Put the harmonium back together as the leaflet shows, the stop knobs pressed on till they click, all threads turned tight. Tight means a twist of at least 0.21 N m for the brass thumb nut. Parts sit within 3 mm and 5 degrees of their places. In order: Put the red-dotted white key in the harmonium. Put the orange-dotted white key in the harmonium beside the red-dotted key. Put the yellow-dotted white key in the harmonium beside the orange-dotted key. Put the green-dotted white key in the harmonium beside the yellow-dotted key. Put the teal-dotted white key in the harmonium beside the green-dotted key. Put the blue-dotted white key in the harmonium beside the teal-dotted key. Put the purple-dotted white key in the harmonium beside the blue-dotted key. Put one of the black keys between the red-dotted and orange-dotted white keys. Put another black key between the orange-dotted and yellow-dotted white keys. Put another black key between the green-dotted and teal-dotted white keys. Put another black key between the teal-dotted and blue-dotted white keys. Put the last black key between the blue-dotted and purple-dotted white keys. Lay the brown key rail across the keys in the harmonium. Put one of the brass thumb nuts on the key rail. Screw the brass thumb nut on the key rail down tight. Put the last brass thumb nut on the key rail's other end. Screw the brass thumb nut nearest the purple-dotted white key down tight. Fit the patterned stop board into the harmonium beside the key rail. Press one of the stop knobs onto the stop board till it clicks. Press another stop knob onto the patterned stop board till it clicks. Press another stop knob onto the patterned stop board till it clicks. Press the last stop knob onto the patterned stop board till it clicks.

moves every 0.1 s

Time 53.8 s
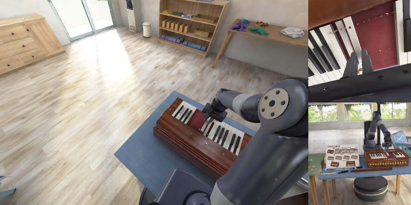C551 R584652333500600500422500562012e566535274

R500503500
R500505500500499500500
R500505499
R500505499
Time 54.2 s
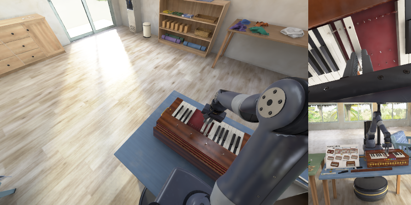C551 R584654333500600500421500562012e566536275

R500505499
R500505499
R500504499
R501504499
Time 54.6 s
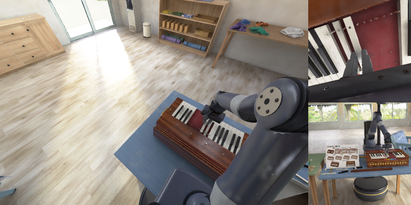C551 R584657333500600500421500562012e566537277

R501505499
R500505499
R500505499
R500505499
